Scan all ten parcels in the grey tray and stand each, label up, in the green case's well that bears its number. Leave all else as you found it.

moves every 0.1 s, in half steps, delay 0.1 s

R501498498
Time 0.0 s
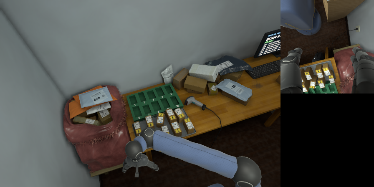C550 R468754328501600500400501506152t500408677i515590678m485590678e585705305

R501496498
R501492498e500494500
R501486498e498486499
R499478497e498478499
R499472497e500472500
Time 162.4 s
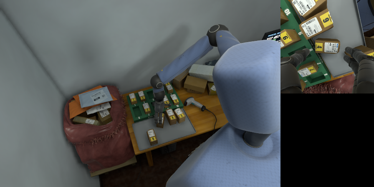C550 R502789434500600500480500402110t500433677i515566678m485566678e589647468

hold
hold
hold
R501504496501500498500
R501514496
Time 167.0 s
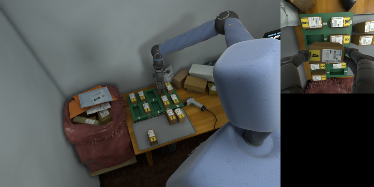C550 R506773497501600499521498402094t500439677i515556678m485556678e594631468

R503568555504490501500
R501572532504494500500
R501556513
R499534502
R500518496502500501500
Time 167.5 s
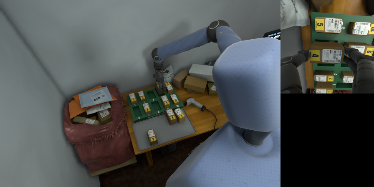C550 R507790509501600500528499404094t500439677i515556678m485556678e588642468

R500508496
R499502497
R499500497
hold
hold
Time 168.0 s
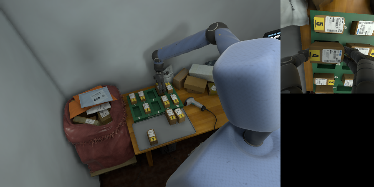C550 R507792509501600500528500404094t500439677i515556678m485556678e588643468

hold
R501498498
R502500501502502501500
R502504501502504501500
R501506498
R499508497
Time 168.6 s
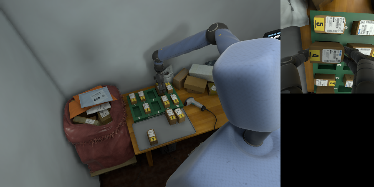C550 R507794509500600501527501404094t500439677i515556678m485556678e588644468

R499506497
R499506497
R501506496
R501508496
R501506498
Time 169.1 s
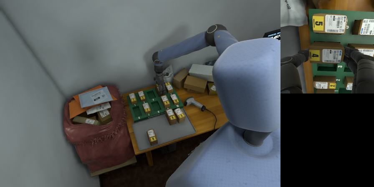C550 R507797509500600501527501404094t500439677i515556678m485556678e587646467

R499506497e485510499
R499506497e485508499
R499506497
R499506497
R499506497
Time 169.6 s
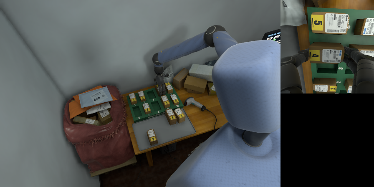C550 R507799509500600501527501404094t500439677i515556678m485556678e586647467

R499506497
R501506498
R501508496
R500508496
R500508496
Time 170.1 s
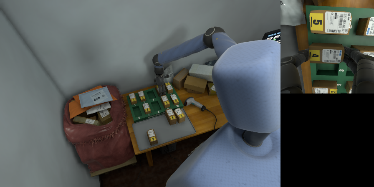C550 R507802509500600501527501404094t500439677i515556678m485556678e585650467

R499504497
hold
R501496498
hold
hold
hold
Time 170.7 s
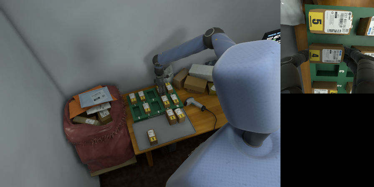C550 R507803509500600500527500404094t500439677i515556678m485556678e585650467

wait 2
Rt500510500i500492500m500492500
Rt500501500i500499500m500500501
Rt500499500i500501500m500501500
Rt500498500i500503500m500503500
R499498497500500500500t500497500i500504500m500503500
Rt500496500i500506500m500505500
Rt500498500i500504500
Rt500501500i500503500m500502500
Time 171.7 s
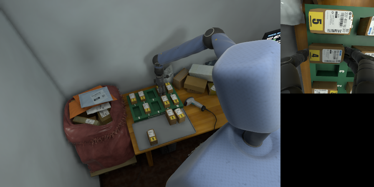C550 R507803509500600500527500404104t500435677i515562678m485563678e585650467

Rt500501500i500502500
Rt500501500i500502500
R500490496i500502500
R500478496i500502500
R499460497
R499442497
R501440498
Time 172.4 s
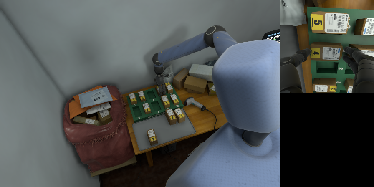C550 R507796509500600501527501404105t500435677i515564678m485563678e587646468

R501452498i500499500
R501472498
R497486497
hold
hold
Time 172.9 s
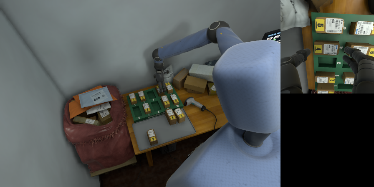C550 R507790509500600500527500404105t500436677i515563678m485563678e589642468

hold
R503496482t500495500i500505500m500506500
R507496464
R516496433e527494502
R522496406t500498500
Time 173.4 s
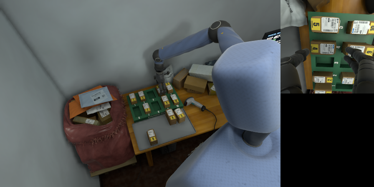C550 R508789502500600501527500404114t500431677i515567678m485568678e593640468

R527496386
R527496376
R529496372e543498499
R529496372e532500499
R529496372497498501500e530506499
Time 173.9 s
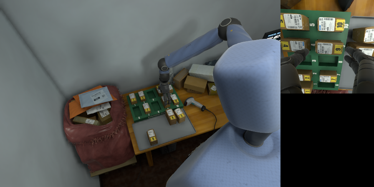C550 R516789471500600501527501404115t500430677i515568678m485568678e605639468

R528498374e526506499
R527496382
R523496393
R515496425
R510498457
